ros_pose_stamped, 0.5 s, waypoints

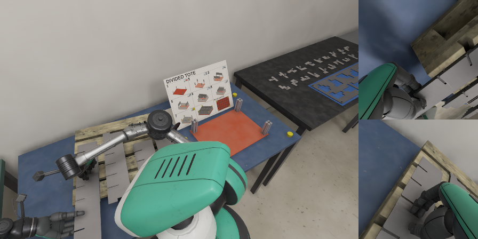R 558 75 120, -6 3 -100, 84 -54 -7, 14, tips 15 32 125, 24 61 126, 6 61 126, -10 40 66, -21 39 60. L 443 175 103, -55 -83 0, -5 3 100, 0, tips 15 -39 124, 21 -53 125, 4 -53 125, -13 -51 122, -28 -51 110. Base. Camera 7 138 858, 43 -54 -72, -78 -62 -1
right_pose: {position: {x: 0.5582, y: 0.0745, z: 0.1196}, orientation: {x: -0.877, y: -0.478, z: 0.020, w: 0.031}}
right_gripper: {position: 0.0143}
right_thumb: {thumb_x: 0.0149, thumb_y: 0.0320, thumb_z: 0.1247}
right_index: {index_x: 0.0238, index_y: 0.0612, index_z: 0.1257}
right_middle: {middle_x: 0.0063, middle_y: 0.0614, middle_z: 0.1257}
right_ring: {ring_x: -0.0097, ring_y: 0.0400, ring_z: 0.0659}
right_little: {little_x: -0.0214, little_y: 0.0394, little_z: 0.0596}
left_pose: {position: {x: 0.4435, y: 0.1754, z: 0.1034}, orientation: {x: 0.671, y: -0.223, z: -0.184, w: 0.682}}
left_gripper: {position: 0.0000}
left_thumb: {thumb_x: 0.0150, thumb_y: -0.0392, thumb_z: 0.1242}
left_index: {index_x: 0.0207, index_y: -0.0533, index_z: 0.1245}
left_middle: {middle_x: 0.0039, middle_y: -0.0526, middle_z: 0.1253}
left_ring: {ring_x: -0.0129, ring_y: -0.0511, ring_z: 0.1224}
left_little: {little_x: -0.0277, little_y: -0.0506, little_z: 0.1097}
base: {forward: 0.0000, left: 0.0000, turn_left: 0.000}

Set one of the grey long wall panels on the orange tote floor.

right_pose: {position: {x: 0.5539, y: 0.0530, z: 0.1896}, orientation: {x: -0.877, y: -0.479, z: 0.021, w: 0.029}}
right_gripper: {position: 0.0136}
right_thumb: {thumb_x: 0.0149, thumb_y: 0.0327, thumb_z: 0.1250}
right_index: {index_x: 0.0238, index_y: 0.0608, index_z: 0.1257}
right_middle: {middle_x: 0.0063, middle_y: 0.0611, middle_z: 0.1257}
right_ring: {ring_x: -0.0097, ring_y: 0.0400, ring_z: 0.0660}
right_little: {little_x: -0.0212, little_y: 0.0394, little_z: 0.0597}
left_pose: {position: {x: 0.4487, y: 0.1782, z: 0.1336}, orientation: {x: 0.673, y: -0.226, z: -0.188, w: 0.679}}
left_thumb: {thumb_x: 0.0160, thumb_y: -0.0507, thumb_z: 0.1204}
left_index: {index_x: 0.0210, index_y: -0.0485, index_z: 0.1229}
left_middle: {middle_x: 0.0044, middle_y: -0.0483, middle_z: 0.1233}
left_ring: {ring_x: -0.0120, ring_y: -0.0467, ring_z: 0.1207}
left_little: {little_x: -0.0269, little_y: -0.0497, little_z: 0.1092}
base: {forward: 0.0001, left: 0.0001, turn_left: 0.000}
